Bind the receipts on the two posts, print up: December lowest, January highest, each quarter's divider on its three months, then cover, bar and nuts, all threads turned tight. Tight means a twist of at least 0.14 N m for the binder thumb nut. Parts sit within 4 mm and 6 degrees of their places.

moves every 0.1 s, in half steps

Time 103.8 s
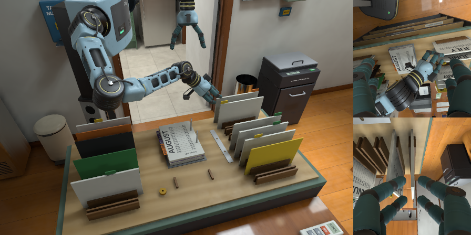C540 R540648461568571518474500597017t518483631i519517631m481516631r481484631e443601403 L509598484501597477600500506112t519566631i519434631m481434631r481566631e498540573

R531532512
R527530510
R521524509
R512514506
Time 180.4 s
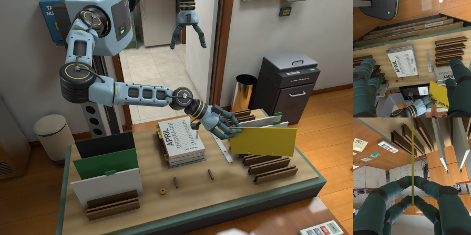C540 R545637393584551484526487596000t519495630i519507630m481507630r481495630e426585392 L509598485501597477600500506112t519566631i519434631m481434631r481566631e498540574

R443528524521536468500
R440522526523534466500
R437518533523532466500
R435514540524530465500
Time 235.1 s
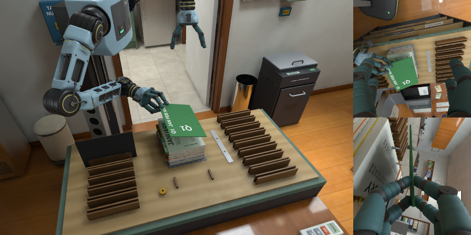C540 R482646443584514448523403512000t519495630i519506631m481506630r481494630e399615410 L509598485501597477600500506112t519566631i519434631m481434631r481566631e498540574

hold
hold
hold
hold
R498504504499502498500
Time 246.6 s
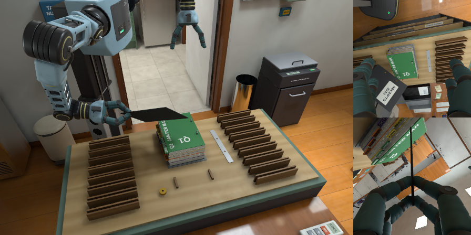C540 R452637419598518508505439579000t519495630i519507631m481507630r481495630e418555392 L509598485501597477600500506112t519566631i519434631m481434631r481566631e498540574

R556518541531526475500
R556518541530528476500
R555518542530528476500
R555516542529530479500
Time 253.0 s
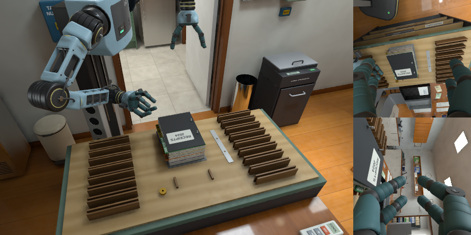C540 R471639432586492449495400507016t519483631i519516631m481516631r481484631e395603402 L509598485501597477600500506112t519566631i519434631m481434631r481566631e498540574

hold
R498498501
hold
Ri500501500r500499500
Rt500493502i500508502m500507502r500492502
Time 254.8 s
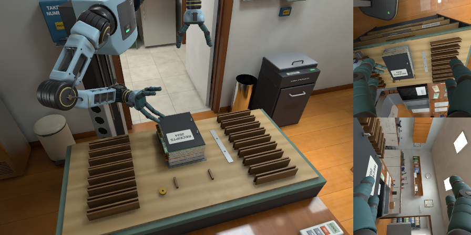C540 R480638435585492449495400507111t519434631i519566631m481566631r481434631e405603405 L518597488502597477600500506112t519566631i519434631m481434631r481566631e508540577

B552524500
B556525500
B556525501
B555524501
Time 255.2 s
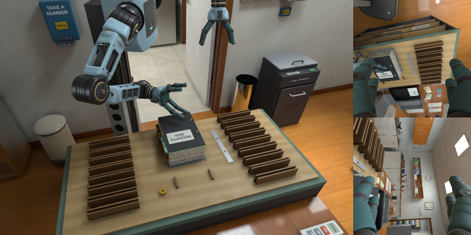C540 R506639441585492449495400507111t519434631i519566631m481566631r481434631e429603411 L544598494501597477600500507112t519566631i519434631m481434631r481566631e532540583

B551523500
B545520500
B536517500
R494498502 B526512500
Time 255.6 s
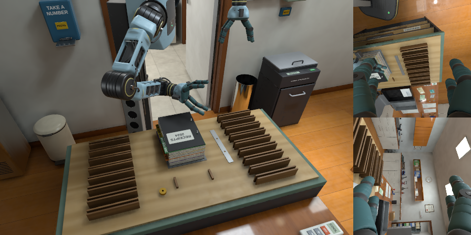C540 R524639446586492449495400507111t519434631i519566631m481566631r481434631e449603416 L562598499501597477600500507112t519566631i519434631m481434631r481566631e552540588

B515507500
hold
hold
hold
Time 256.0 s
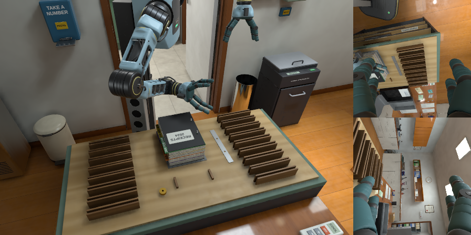C540 R529638448585492449495400507111t519434631i519566631m481566631r481434631e454603418 L567597501501597477600500507112t519566631i519434631m481434631r481566631e556540589

hold
hold
hold
hold
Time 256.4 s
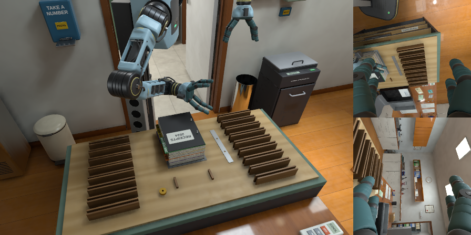C540 R530639447586492449495400507111t519434631i519566631m481566631r481434631e454603418 L568598500501597477600500507112t519566631i519434631m481434631r481566631e556540589

hold
hold
R505512496505504504500t500511500i500489500m500490500r500511500
R516526491514508509500t500512500i500488500m500488500r500512500
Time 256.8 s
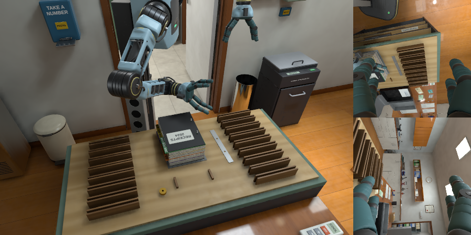C540 R529639447585493448495400506111t519436631i519564632m481564632r481436631e454603418 L567598500501597477600500507112t519566631i519434631m481434631r481566631e556540589

R527546483523514515500t500511500r500511500
R532560477531516522500t500511499i500490499m500490499r500510499
R533568471536518526500t500511499i500490500m500490500r500511500
R535568470537516528500t500511494i500489497m500489497r500511496
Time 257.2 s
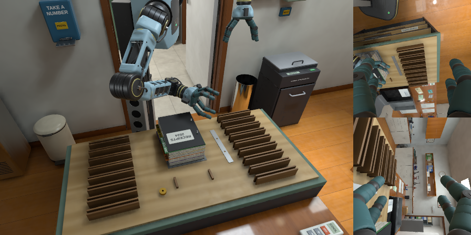C540 R535648443580510441506401491082t519452631i519550631m481551631r481450631e455606419 L568598500501597477600500507112t519566631i519434631m481434631r481566631e556540589

R531566471538516529500t500514487i500489491m500489491r500512490
R528562475538514529500t500516483i500487486m500487486r500515485
R525556477538514529500t500514485i500485483m500484483r500515483
R520550480538514529500t500509490i500487486m500487486r500512487
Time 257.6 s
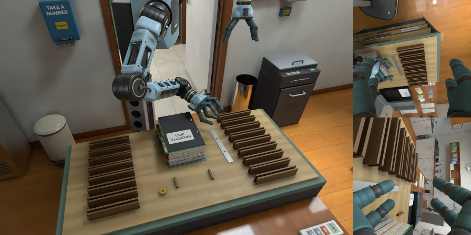C540 R540660438572535439520407469048t519470615i519535620m481535620r481467619e457607419 L567598500501597477600500507112t519566631i519434631m481434631r481566631e556540589

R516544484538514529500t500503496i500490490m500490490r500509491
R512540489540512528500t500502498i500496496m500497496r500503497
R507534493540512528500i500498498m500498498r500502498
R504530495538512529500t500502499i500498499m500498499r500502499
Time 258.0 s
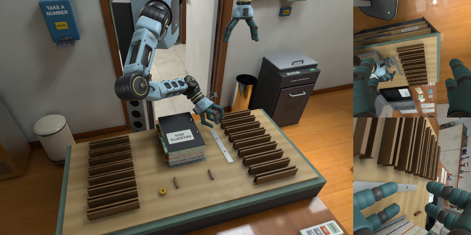C540 R542668436559558445531420448035t519474610i519526611m481526611r481474611e459605417 L567598500501597477600500507112t519566631i519434631m481434631r481566631e556540589

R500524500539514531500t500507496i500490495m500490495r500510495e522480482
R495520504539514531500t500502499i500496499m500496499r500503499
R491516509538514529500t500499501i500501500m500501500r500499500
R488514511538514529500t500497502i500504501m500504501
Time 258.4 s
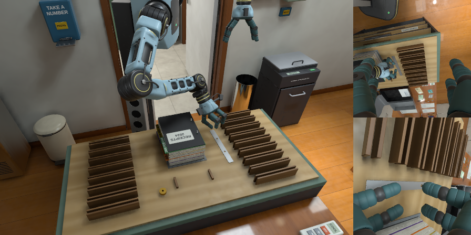C540 R542672435546576454537437432026t519478608i519521609m481521608r481479608e462602415 L567598500501597477600500507112t519566631i519434631m481434631r481566631e556540589

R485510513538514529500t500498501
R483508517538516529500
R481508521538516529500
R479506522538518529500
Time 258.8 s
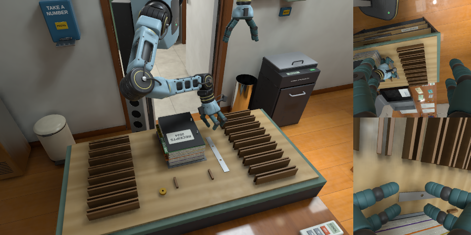C540 R539675438526592471539463416032t519476610i519524609m481524609r481476610e464600413 L567598500501597477600500507112t519566631i519434631m481434631r481566631e556540589

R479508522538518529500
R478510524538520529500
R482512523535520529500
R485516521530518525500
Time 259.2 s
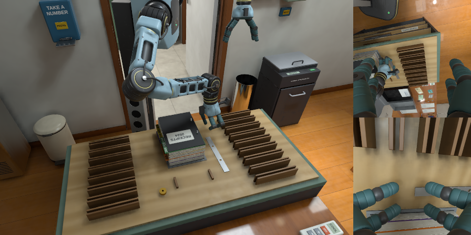C540 R535677442508599490533488407032t519476610i519524609m481525609r481476610e466601413 L567598500501597477600500507112t519566631i519434631m481434631r481566631e556540589

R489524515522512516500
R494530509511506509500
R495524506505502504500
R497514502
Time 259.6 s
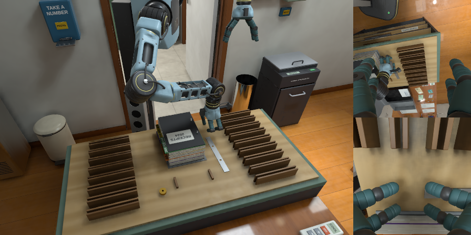C540 R534681444500600500529500404032t519476610i519524609m481525609r481476610e467605415 L567598500501597477600500507112t519566631i519434631m481434631r481566631e556540589

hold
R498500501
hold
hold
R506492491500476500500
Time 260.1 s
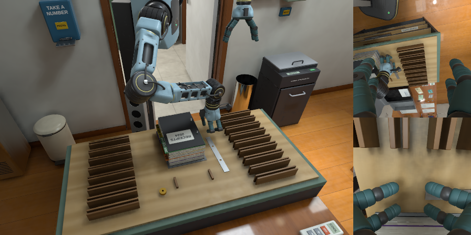C540 R534682444500600500529500404032t519476610i519524609m481525609r481476610e467605415 L567598500501597477600500507112t519566631i519434631m481434631r481566631e556540589

R512482476500450500500
R525468450500416500500
R535456425500394500500
R545448401500380500500
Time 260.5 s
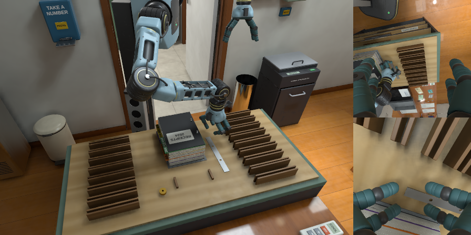C540 R539677435500600500570500428032t519476610i519524609m481525609r481476610e469600412 L567598500501597477600500507112t519566631i519434631m481434631r481566631e556540589

R546448386500376500500
R540460378500374500500
R530478375500378500500
R515500391499396498500
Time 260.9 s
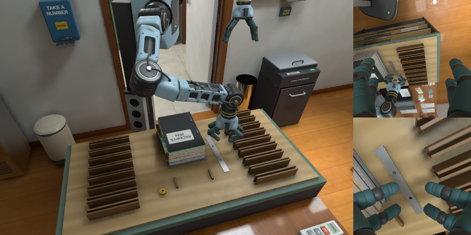C540 R545671415499600501600501490032t519476610i519524609m481525609r481476610e472593409 L567598500501597477600500507112t519566631i519434631m481434631r481566631e556540589

R502518410499418498500
R485534432499440498500
R477544448497456500500
R477548468497474500500
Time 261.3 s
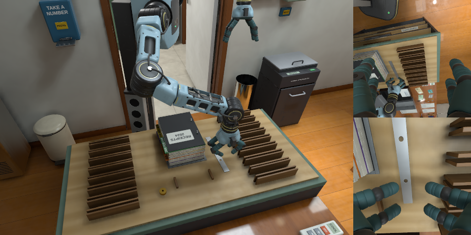C540 R544677403500600501597500525032t519476610i519524609m481525609r481476610e473593409 L567598500501597477600500507112t519566631i519434631m481434631r481566631e556540589

R483548483
R489534495
hold
hold
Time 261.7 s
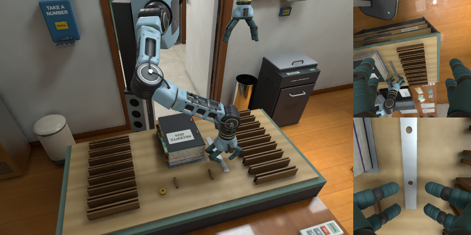C540 R542682401500600500596500528032t519476610i519524609m481525609r481476610e473595410 L568598500501597477600500507112t519566631i519434631m481434631r481566631e556540589

hold
hold
R500512503500498500500
R500528503
R500538503
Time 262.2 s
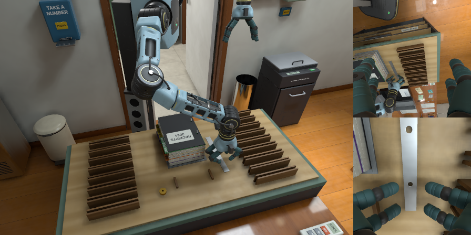C540 R542684401500600500596500529032t519476610i519524609m481525609r481476610e473597411 L567598500501597477600500507112t519566631i519434631m481434631r481566631e556540589

R498536504
R498526504
R498516501
R498508501
